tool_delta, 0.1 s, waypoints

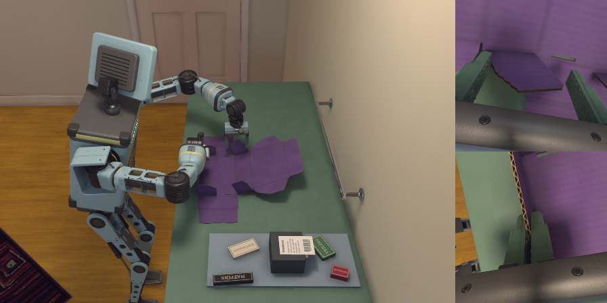R -150 1382 1593, 1 87 49, 100 -1 0, 3. L 34 1361 1692, 2 100 -8, -100 2 -2, 86. Base. Camera 1435, -1 64 77, 100 1 0

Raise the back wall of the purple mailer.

R492502510499498503497 L501539486497500500498 B500500500
